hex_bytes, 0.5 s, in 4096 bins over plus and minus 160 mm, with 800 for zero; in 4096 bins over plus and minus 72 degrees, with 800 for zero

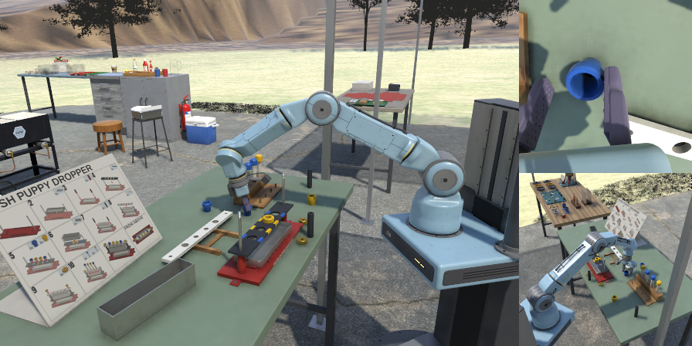R -52 557 1241, 26 97 3, 9 0 -100, 49. Camera 596, -1 33 94, 100 2 0

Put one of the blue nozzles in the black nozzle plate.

80480180E80880B802A71
